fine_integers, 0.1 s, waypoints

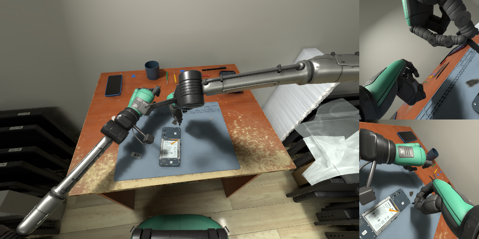R 464 7 847, -5 -10 -99, 93 35 -8, 0, tips 13 38 124, 21 48 122, 4 54 123, -9 33 67, -19 34 62. L 582 95 825, 73 -26 -63, -52 38 -76, 10, tips 17 -29 107, 18 -65 108, 6 -43 74, -10 -40 66, -21 -40 60. Base. Head 0 44. Camera 148 0 1259, 60 0 -80, 0 -100 0
46434,700,84680,17727,25658,-1789,0,1276,3816,12449,2062,4813,12248,412,5407,12279,-878,3257,6725,-1930,3408,6236,58243,9452,82514,-12067,21017,-8744,1043,1731,-2887,10655,1775,-6536,10808,590,-4324,7389,-966,-3991,6583,-2093,-3952,5953,0,0,0,25,7664

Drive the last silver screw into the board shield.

46234,500,84680,11046,28947,-1552,45,1097,4606,12174,2026,4665,12203,485,4799,11953,-901,3256,6685,-1834,3420,6263,58265,9503,82396,-12076,21023,-8734,1032,1735,-2837,10682,1783,-6472,10797,584,-4333,7409,-972,-4027,6509,-2159,-3927,5875,69,-15,-3,38,7662
